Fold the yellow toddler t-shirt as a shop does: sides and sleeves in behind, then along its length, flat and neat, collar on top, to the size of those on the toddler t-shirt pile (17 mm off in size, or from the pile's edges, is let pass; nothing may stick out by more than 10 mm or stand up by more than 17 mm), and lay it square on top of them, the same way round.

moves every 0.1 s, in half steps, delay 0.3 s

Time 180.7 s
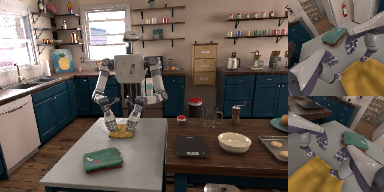C515 R447646578533594507517501402038t515520624i521574625m504574625r487574622l472576610e395611673 L469648575469595506525502597035t515478624i521428625m504428625r488428622l472426609e536615663

R472486566496494499500 L499500540483496493500
R471486568496494499500i500501500 L498502542483496493500e514518543
R469486570496494499500t500499500 L498502542483498493500
R469486572496494497500t500499500i500502500m500501500r500501500l500501500 L498502544483498493500
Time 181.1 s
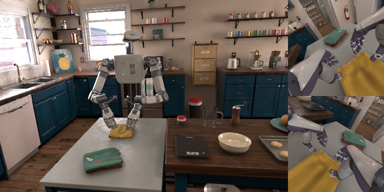C515 R442644590534594506521498402041t515519624i521575625m504575625r487576622l472578610e385614682 L469647582473596495523511597035t515478624i521428625m504428625r488428622l472426609e538619670

R470486574494494497500 L498502546481496494500
R468486574494494497500t500498500m500502500r500502500l500502500 L498502546481496494500
R471486572496492499500i500501500 L496500546481496492500
R471486570496492499500i500501500 L496500544481496492500
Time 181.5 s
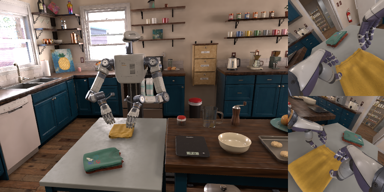C515 R436641604535594504524495403044t515518624i521576625m504576625r487577622l472579610e376616694 L469648590478596483522522595035t515478624i521428625m504428625r488428622l472426609e541623679

R472488566496494499500i500501500r500501500 L496502542483496493500
R472488564496496497500t500499500i500501500m500501500r500501500l501501499 L499502538485498493500
R475488560496496497500i500501500 L499502536485498495500
R477488557496494499500t500498500i500502500m500502500r500502500l500502500 L498502534485498495500
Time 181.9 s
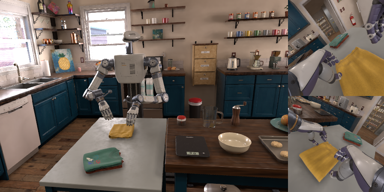C515 R431638618535594502529491405047t515516624i521578625m504578625r487578622l472580610e366616707 L468648599483594470520534592035t515478624i521428625m504428625r488428622l472425609e541627691

R479490549496494499500 L499502530487498496500
R482492542t500498500l500502500 L497502526489498496500
R486496534498498500500i500501500 L498502522492498497500
R489496526498498500500 L499502516494498497500
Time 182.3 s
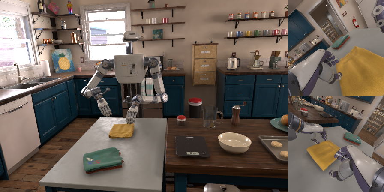C515 R426636630536593500532488406049t515515624i521579625m504579625r487580622l472582609e358612719 L468648605487591460520542588035t515478624i521428625m504428625r488428622l472425609e541629701

R493496517 L501500508
hold
R500500500 L500500500
hold
